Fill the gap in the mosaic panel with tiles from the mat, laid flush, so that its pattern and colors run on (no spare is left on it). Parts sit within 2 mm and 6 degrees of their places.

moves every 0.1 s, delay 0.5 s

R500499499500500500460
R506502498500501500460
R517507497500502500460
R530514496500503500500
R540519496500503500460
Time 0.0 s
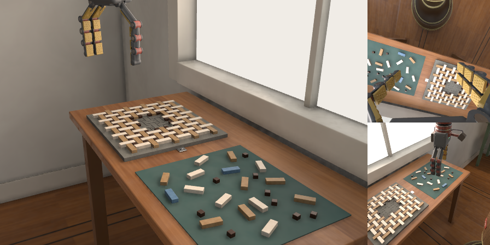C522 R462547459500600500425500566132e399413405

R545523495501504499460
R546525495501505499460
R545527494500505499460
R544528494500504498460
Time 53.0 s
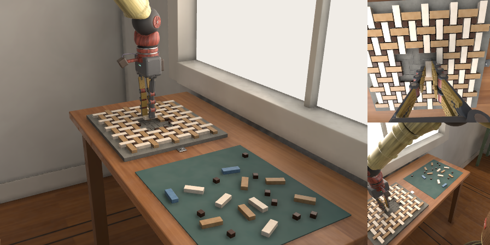C522 R472605537500600500451500587015e427471466

R500503499
R500502499500500500505
hold
hold
hold
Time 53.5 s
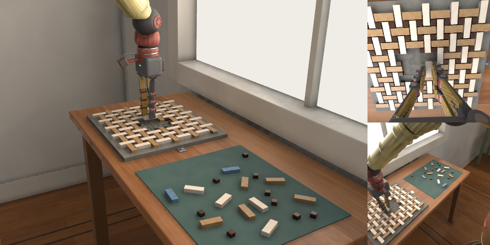C522 R472605537500600500451500587015e427471466

hold
hold
hold
hold
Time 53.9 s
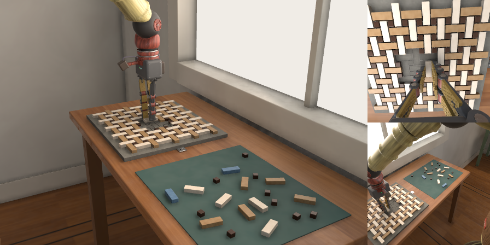C522 R472607537500600500451500587015e428473466

R497496504
R494494509
R495495508
R497500503
R499502500
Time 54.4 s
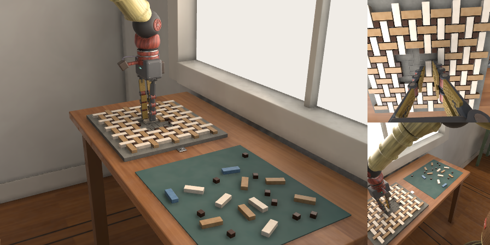C522 R472607537500600500451500587020e428472466

R500502499
hold
R500499498
hold
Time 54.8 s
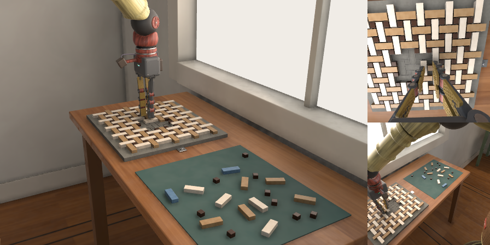C522 R471606540500600500451500587020e426473468

hold
R501491496500499500504
R503484493500498500500
R511480483501495500500
R518484470500492500500
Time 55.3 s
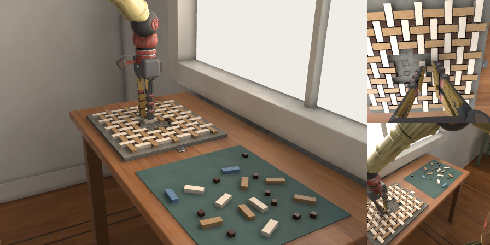C522 R471607540500600500451500587020e426474468

R525489461500490500500
R529494456500490500500
R530498454500490500500
R529498455499489500500
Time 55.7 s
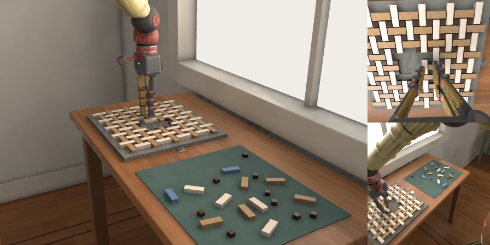C522 R472604539500600500449500586020e426471467

R529498455499489500500
R530498454499490500500
R529499453499490500500
R530498455500490499500
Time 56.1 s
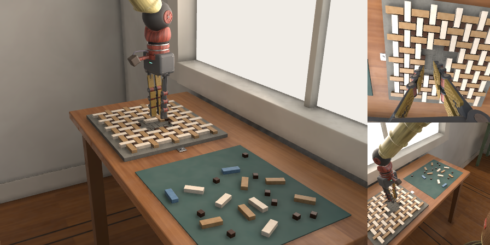C522 R483600522500600501437499578024e432464458

R530498455500490499500
R529498454499489500500
R529498455499489500500
R529498455499490499500
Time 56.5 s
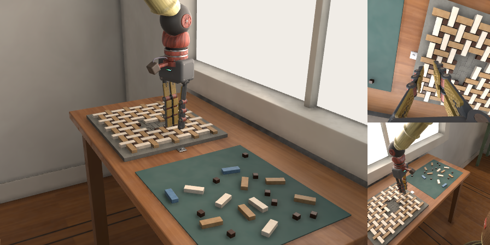C522 R496600503499600500426499567024e439461448

R529498455499490499500
R528498455500490500500
R528499456500490500500
R528500456499490499500
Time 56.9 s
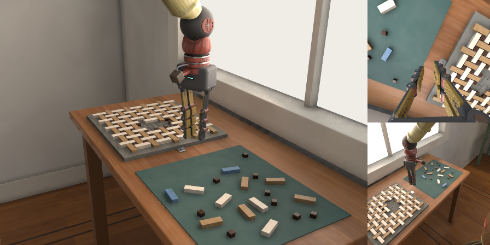C522 R509600483499600500416499554024e446459438

R525502460499490499500
R521504466499490499500
R516508475500490499500
R510511483500491499500
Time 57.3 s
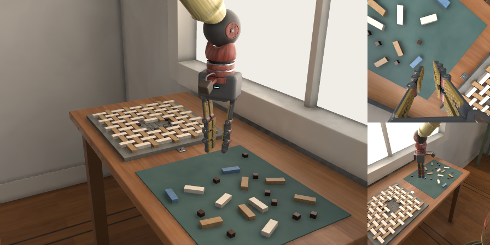C522 R522600464499600501409499540024e453459427

R504511491499493500500
R501507498
R499503500500499499500
Re506503503
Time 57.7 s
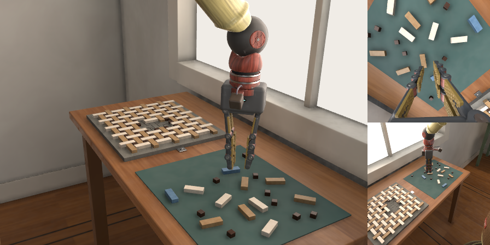C522 R533602448499600500403499526024e460462418

hold
hold
hold
hold
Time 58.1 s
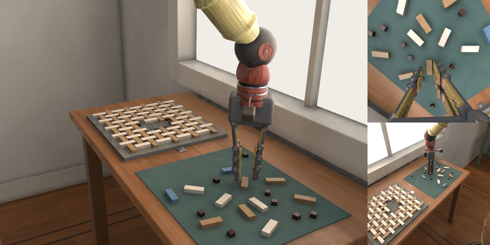C522 R535607445499600500402499518024e463466416

R498498501
R497498502
hold
hold
hold
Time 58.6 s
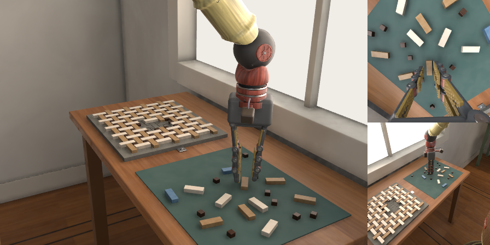C522 R535607444500600500402500517024e463466416

R499502499
R499505499
R499506500
R499504500
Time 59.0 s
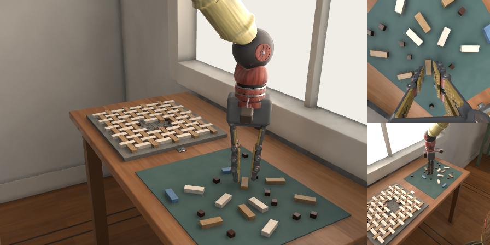C522 R535607445500600500402500517024e463466417

R498502500
hold
R499498500
R499498500500500500488
hold
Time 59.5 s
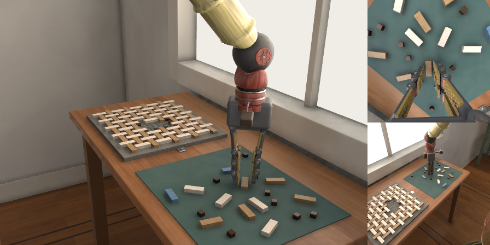C522 R535609445500600500402500518024e464467417

hold
hold
hold
hold
hold
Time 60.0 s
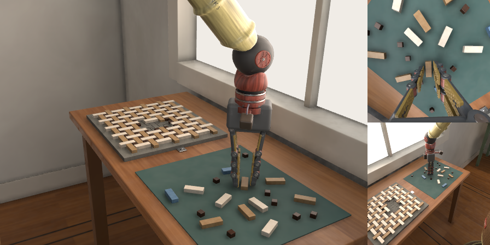C522 R535611445499600500402499518024e464468417

hold
hold
hold
R498490500500499500500
R497482502500498500500
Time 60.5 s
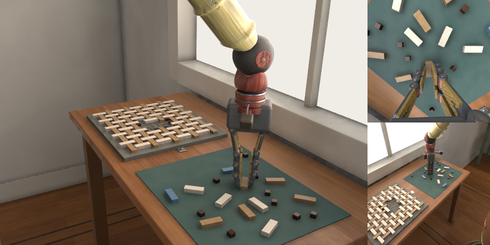C522 R535611445499600500402499518015e464468417

R490475512500496499500
R481476522500494500500
R473482533500493500500
R468491539499492500500
R466496542500492500500
R466498541500492501500
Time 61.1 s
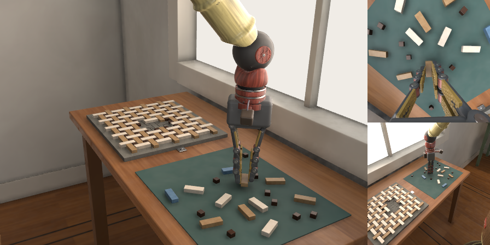C522 R535607445500600500401500516015e463466417

R467497541500492501500
R467497542501492500500
R466498542501492500500
R466499541500491500500
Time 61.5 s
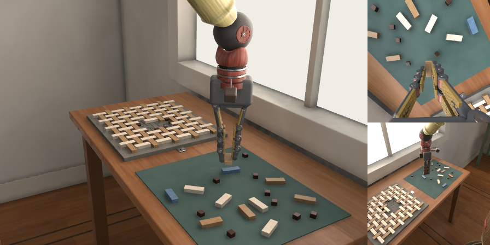C522 R526600456500600500400500508015e455459424

R467498541500491501500
R467498541501492501500
R467498541501492500500
R466499541501492500500
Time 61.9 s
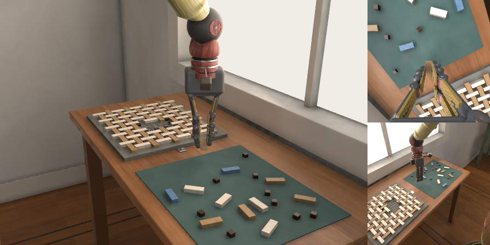C522 R510600477500600499400500494015e448457433

R466498541501492500500
R467498541501492501500
R468498541500492501500
R468499540500492500500
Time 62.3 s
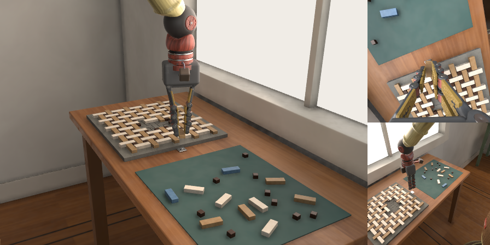C522 R496600495500600499402500481015e440457443

R471501536501492500500
R476502529501492501500
R483505521501492501500
R488507515501493500500
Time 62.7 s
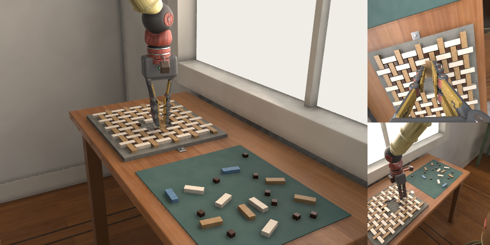C522 R481600513500600499405500469015e432459453

R493507507501495500500
R498505502
R500502499
hold
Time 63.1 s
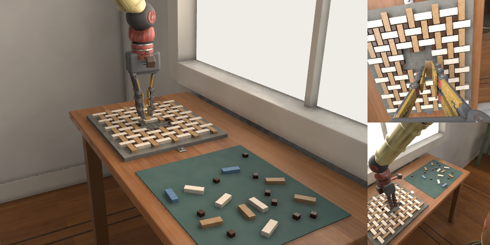C522 R469601529500600499409499458015e425463462

hold
hold
hold
hold
